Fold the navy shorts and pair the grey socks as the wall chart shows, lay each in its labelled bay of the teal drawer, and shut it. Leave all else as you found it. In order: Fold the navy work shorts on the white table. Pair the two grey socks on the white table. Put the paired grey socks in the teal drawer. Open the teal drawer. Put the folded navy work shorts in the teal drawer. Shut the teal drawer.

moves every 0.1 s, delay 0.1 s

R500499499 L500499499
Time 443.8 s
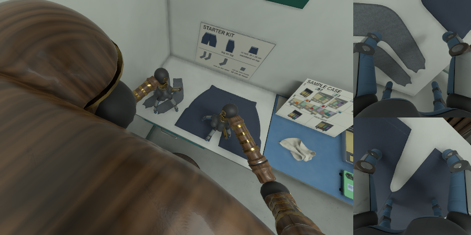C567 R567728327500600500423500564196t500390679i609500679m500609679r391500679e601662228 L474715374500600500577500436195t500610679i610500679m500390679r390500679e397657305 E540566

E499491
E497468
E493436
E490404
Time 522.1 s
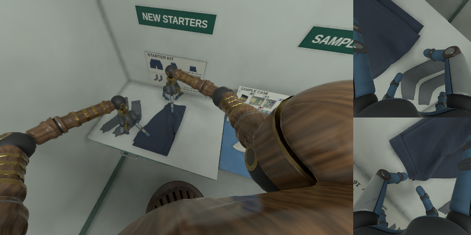C557 R487713438500600501400500493041t500470679i646500657m500530679r354500657e557626361 L414714369500600500451500413089t500554679i646500657m500445679r354500657e357609288 E478556

R522485479499484500500e530499495 L496483505500494500500
R520486481499486500500e526498495 L496485504500495500500
R517488483499489500500e520499495 L496488503500496500500
R514492486499492500500e514499496 L497490502500497500500
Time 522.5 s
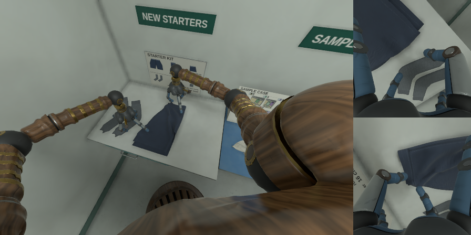C557 R496706430499600501405500470041t500470679i646500657m500530679r354500657e572626358 L411707372500600500459500409089t500554679i646500657m500445679r354500657e355607288 E478556

R510494490500494500500 L497493501500498500500
hold
R501498498
L500499499
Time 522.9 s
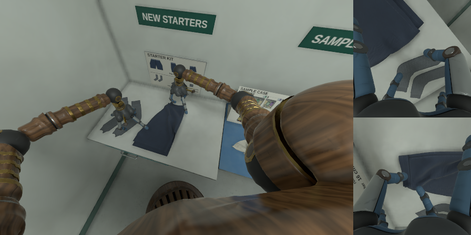C557 R500704426499600501408500461041t500470679i646500657m500530679r354500657e579627355 L410704373500600500462500407089t500554679i646500657m500445679r354500657e355605288 E478556

hold
L500499499
hold
R500499499
R499500500
hold
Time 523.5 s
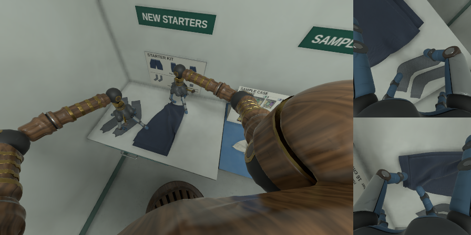C557 R500704426499600500408500461041t500470679i646500657m500530679r354500657e579627356 L410704373500600500462500407089t500554679i646500657m500445679r354500657e355605288 E478556

hold
hold
R500500499500498500500t500494500m500506500
R499502500500495500500t500489500m500512500
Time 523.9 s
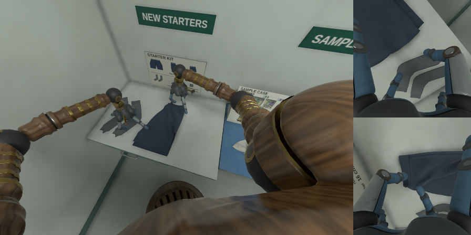C557 R500704426499600500408500461041t500470679i646500657m500530679r354500657e578627356 L410704373500600500462500407089t500554679i646500657m500445679r354500657e355605288 E478556

R497505500500492500500t500484500m500516500
R496507501500490500500t500483500m500518500
R496509502500487500500
R496510502500485500500
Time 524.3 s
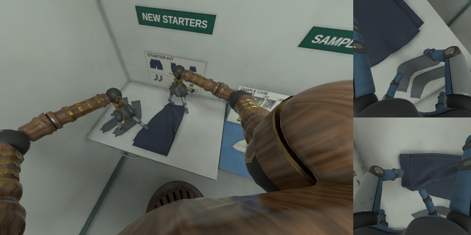C557 R499707427499600500413499451074t500453679i646500657m500546679r354500657e576626356 L410704373500600500462500407089t500554679i646500657m500445679r354500657e355605288 E478556

R496511502501484500500
R496511503501484500500
R496511503500484500500
R495511503500484500500
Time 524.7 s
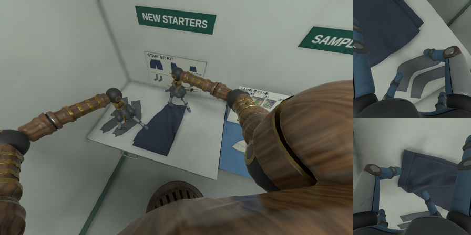C557 R497712428500600500425500433086t500447679i646500657m500553679r354500657e573626358 L410704373500600500462500407089t500554679i646500657m500445679r354500657e355605288 E478556

R495511502501485500500
R496511502501485500500e488496505
R496511502501484500500
R495510503501485500500
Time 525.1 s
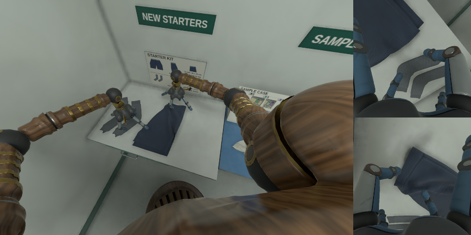C557 R495718430500600499447499415086t500447679i646500657m500553679r354500657e569625359 L410704373500600500462500407089t500554679i646500657m500445679r354500657e355605288 E478556

R496510501500487500500
R496507501500489500500
R498505500501492500500
R499503500501494500500
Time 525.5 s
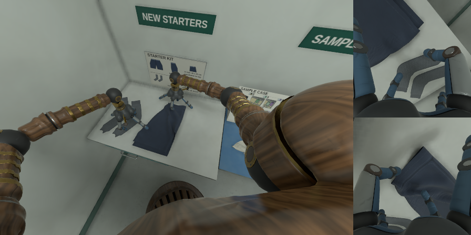C557 R493722432500600499466500406086t500447679i646500657m500553679r354500657e565625360 L411704373500600500462500407089t500554679i646500657m500445679r354500657e355605288 E478556

hold
hold
hold
R500501499
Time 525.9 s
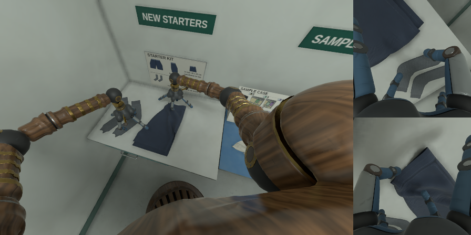C557 R493724432500600500471500404086t500447679i646500657m500553679r354500657e565625360 L411704373500600500462500407089t500554679i646500657m500445679r354500657e355605288 E478556

R500503499
R500504498499500500500
R500505498
R501508499499500501500
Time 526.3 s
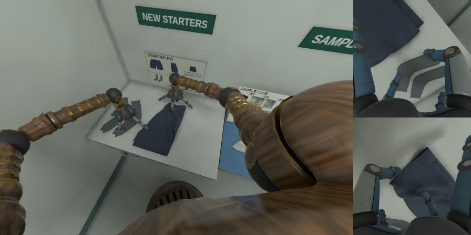C557 R493725432500600499471499404086t500447679i646500657m500553679r354500657e564625360 L411704373500600500462500407089t500554679i646500657m500445679r354500657e355605288 E478556

R502510499
R502510499
R501509499499500500500
R501508499
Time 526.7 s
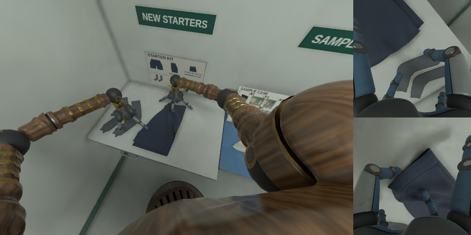C557 R493730432499600498471498404086t500447679i646500657m500553679r354500657e562627359 L410704373500600500462500407089t500554679i646500657m500445679r354500657e355605288 E478556

R500506499
R500504498
R501503498500500501500
hold
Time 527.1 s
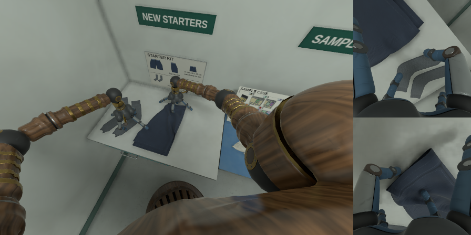C557 R494733432499600497471497404086t500447679i646500657m500553679r354500657e559628359 L411704373500600500462500407089t500554679i646500657m500445679r354500657e355605288 E478556

hold
hold
R500499499
R500501499
R500502499
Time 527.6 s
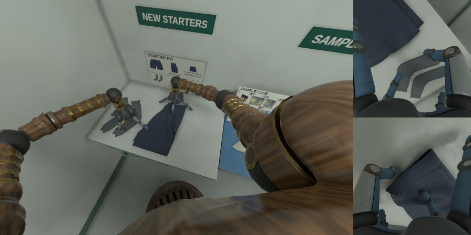C557 R494734432498600497471496404087t500447679i646500657m500553679r354500657e559628359 L411704373500600500462500407089t500554679i646500657m500445679r354500657e355605288 E478556

R500503498
hold
hold
Rm500499501
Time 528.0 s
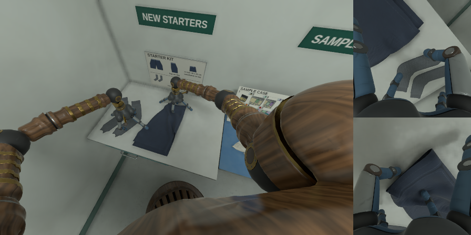C557 R494734433499600497471497404087t500447678i646500657m500553678r354500657e559629359 L410704373500600500462500407089t500554679i646500657m500445679r354500657e355605289 E478556

R500502498499500500500
hold
Rt500500501
Rm500499500
hold
R500503498
hold
